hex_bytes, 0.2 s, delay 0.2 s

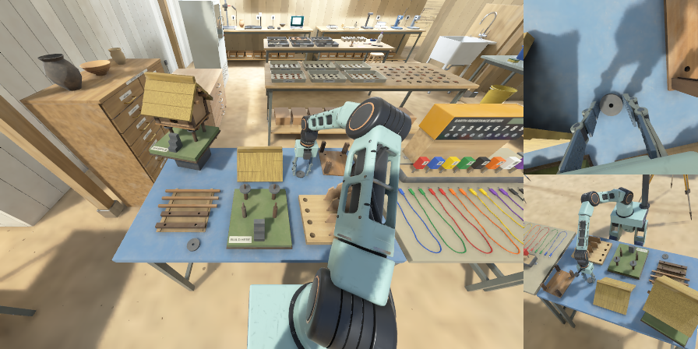R 204 655 638, 1 100 0, 100 -1 0, 53. Base. Head 0 47. Camera 653, 0 73 69, 100 0 0

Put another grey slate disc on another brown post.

800800800800800800BC6800800800800800
